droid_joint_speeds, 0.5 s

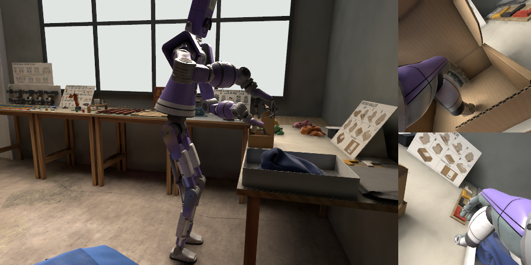R joints 42 70 -43 120 38 -60 52, 454 -292 1002, 10 0 -100, 100 0 10, 40, tips 15 19 124, 24 74 126, 6 74 125, -10 40 66. L joints 23 1 -45 89 -29 -64 54, 452 -34 827, 21 1 -98, -98 -4 -21, 48, tips 15 -15 124, 23 -78 126, 6 -78 125, -10 -41 66. Torso joints 522. Base. Camera 415 -1579 1165, -21 96 -20, 98 22 2

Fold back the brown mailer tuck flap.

[0.00, 0.00, 0.00, 0.00, 0.00, 0.00, 0.00, 0.58, 0.000, 0.000, 0.000, 0.000, 0.000, 0.000, 0.000, 0.000, 0.000, 0.000, 0.000, 0.000, 0.44, -0.08, 0.01, -0.59, 0.24, 0.26, 0.02, 0.49, 0.000, 0.000, 0.000, 0.000, 0.000, 0.000, 0.002, -0.002, 0.000, 0.000, 0.000, 0.000, 0.000, 0.000, 0.000, 0.000]
